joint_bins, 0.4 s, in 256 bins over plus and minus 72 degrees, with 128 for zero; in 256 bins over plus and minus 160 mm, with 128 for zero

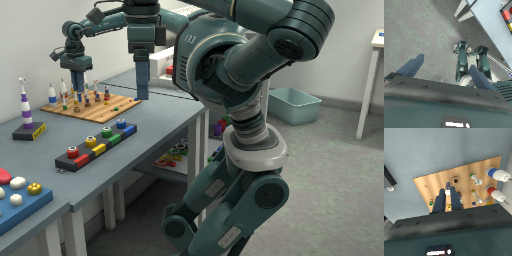R joints 104 55 -110 89 -82 82 -27, 503 -331 911, 1 0 -100, 86 -51 1, 13. L joints 31 122 5 126 136 -102 33, 233 345 1138, 0 0 -100, 0 -100 0, 110. Torso joints 345. Base. Camera 199 1117 1381, -7 -91 -40, -100 8 1

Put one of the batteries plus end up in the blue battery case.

136 130 127 161 129 129 159 22 128 128 128 128 128 128 128 255 129 128 128 128
